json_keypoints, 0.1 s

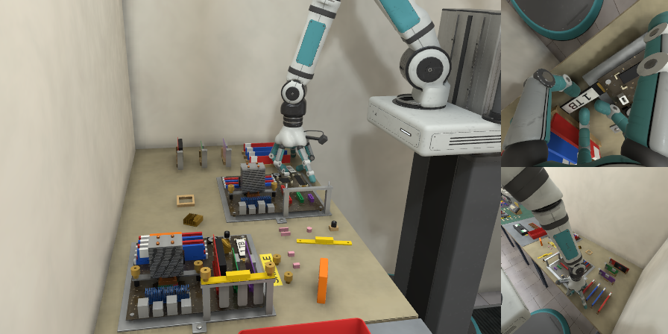R 399 -104 803, 0 3 -100, 100 -2 0, 32, tips 0 -24 133, 112 -37 129, 14 20 133, -14 19 133, -112 -37 130. Base. Camera 760 1122 1332, -17 -91 -38, -98 18 1
{"arm": {"points": [399.1, -107.3, 922.6, 373.2, -103.4, 802.6, 425.4, -104.5, 802.6], "thumb": [0.0, -24.3, 132.9], "index": [112.5, -36.8, 129.3], "middle": [14.2, 19.6, 132.9], "ring": [-14.2, 19.2, 132.9], "little": [-112.4, -36.8, 129.5]}, "base": [0.0, 0.0, 0.000]}

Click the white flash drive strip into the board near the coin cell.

{"arm": {"points": [399.3, -106.9, 922.0, 375.0, -103.1, 802.0, 424.3, -104.1, 802.1], "thumb": [0.0, -22.3, 132.9], "index": [112.7, -37.0, 129.1], "middle": [13.2, 17.6, 132.9], "ring": [-13.2, 17.2, 132.9], "little": [-112.0, -36.6, 130.0]}}
